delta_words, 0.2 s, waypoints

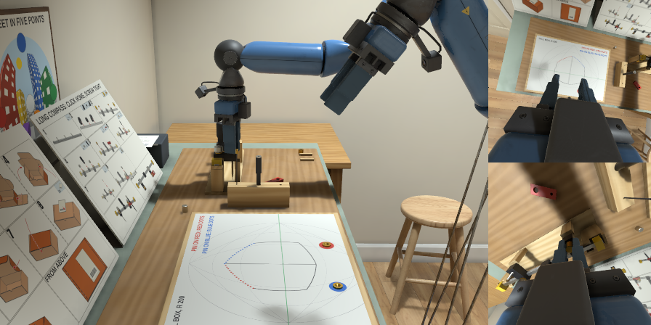R -33 363 1188, 1 100 0, -37 0 -93, 14. L 135 155 750, -59 81 2, 2 0 100, 40. Base. Camera 475, 0 32 95, 100 1 0

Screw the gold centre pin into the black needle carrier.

R up 1 cw 53 close 14 L up 1 tipaway 0 B500500500
